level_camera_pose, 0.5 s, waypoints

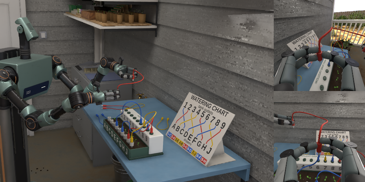R -84 520 1735, 90 -8 42, 42 -8 -91, 6, tips 0 -13 129, 12 9 131, -12 11 131. L -4 476 1922, 72 20 -66, -69 10 -72, 6, tips 0 13 129, 12 -9 130, -12 -10 130. Base. Camera 842, 1 28 96, 100 -2 0
R479630684590492542542492409006t500500500i500500500m500500500 L499619730572520434431510428006t500500500i500500500m500500500 B500500500

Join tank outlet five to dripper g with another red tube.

R478629686590492542542492409000t500513492i500489494m500488493 L498618733572520434431510428000t500487492i500511494m500512494 B519479475
